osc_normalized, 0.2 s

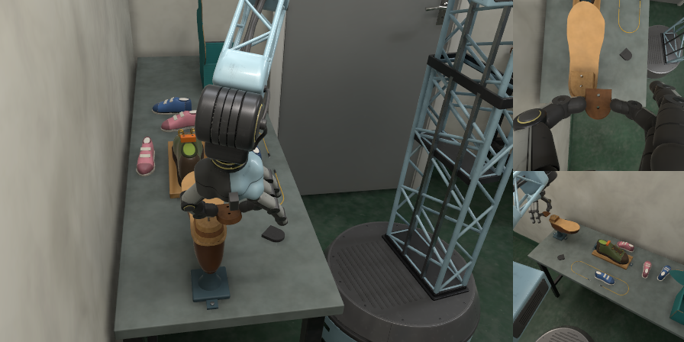R 766 363 241, -11 -38 -92, -99 15 5, 37, tips 0 -32 158, 30 96 176, 0 29 160, -30 97 175. Camera 965 1056 818, -28 -78 -56, -95 32 4

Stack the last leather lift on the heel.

[0.022, -0.033, -0.008, -0.014, 0.002, 0.000, 0.70, 0.000, 0.000, 0.000, 0.000, 0.000, 0.000, 0.000, 0.000, 0.000, 0.000, 0.000, 0.000]
